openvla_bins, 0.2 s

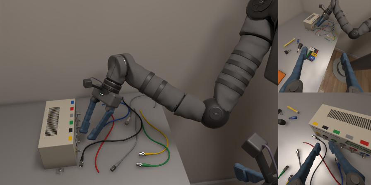R -171 135 970, -45 89 7, -70 -40 59, 30. L 141 176 552, -37 12 92, 89 -23 39, 124. Camera 726, -1 -82 -57

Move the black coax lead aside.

126 139 135 128 133 131 38 128 128 128 128 128 128 255
